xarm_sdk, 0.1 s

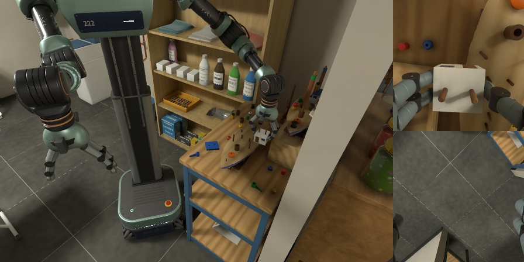R 615 -88 353, 0 0 -100, 0 100 0, 126, tips 0 -75 146, 12 74 147, -12 74 147. L 362 560 158, 2 0 -100, -71 -71 -2, 49, tips 0 33 145, 12 -33 147, -12 -32 146. Base. Camera 1058 108 785, -77 17 -62, 22 98 0
right.set_servo_cartesian([614.7, -88.1, 353.2, -179.9, -0.1, 180.0])
right.set_gripper_position(850)
right.move_thumb(0.0, -74.9, 145.6)
right.move_index(11.5, 73.6, 146.7)
right.move_middle(-11.5, 73.6, 146.7)
left.set_servo_cartesian([362.2, 560.1, 157.6, -179.1, -0.7, -45.1])
left.set_gripper_position(328)
left.move_thumb(0.0, 33.2, 145.1)
left.move_index(11.5, -32.6, 146.5)
left.move_middle(-11.5, -32.5, 146.5)
base.move(0.0, 0.0, 0.0)

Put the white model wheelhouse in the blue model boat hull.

right.set_servo_cartesian([615.0, -88.2, 353.1, -179.9, -0.2, 180.0])
left.set_servo_cartesian([349.2, 564.0, 160.2, -180.1, -0.5, -55.0])
left.set_gripper_position(230)
left.move_thumb(0.0, 16.7, 141.3)
left.move_index(11.5, -19.6, 144.2)
left.move_middle(-11.5, -19.8, 144.3)
base.move(-0.1, 0.1, 0.0)
